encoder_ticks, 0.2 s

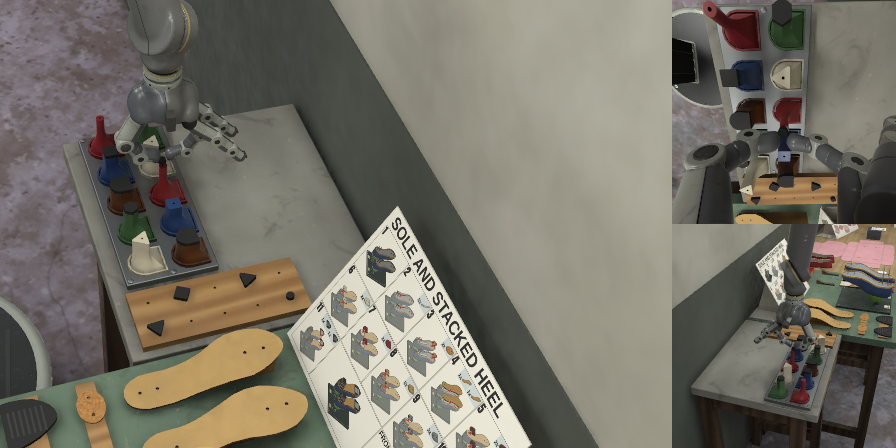R joints -13 54 -19 114 43 24 -58, 527 -31 113, 0 0 -100, 99 11 0, 7, tips 0 -17 158, 30 124 157, 0 14 160, -30 124 157. Torso joints 962. Base. Camera 401 -1342 1437, 22 64 -74, 97 -20 12
1895,2659,1827,3340,2532,2323,1394,7,0,-17,158,30,124,157,0,14,160,-30,124,157,962,0,0,2048

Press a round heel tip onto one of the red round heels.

1901,2667,1834,3336,2537,2316,1391,2,0,-14,156,30,123,158,0,9,157,-30,122,159,962,0,0,2048
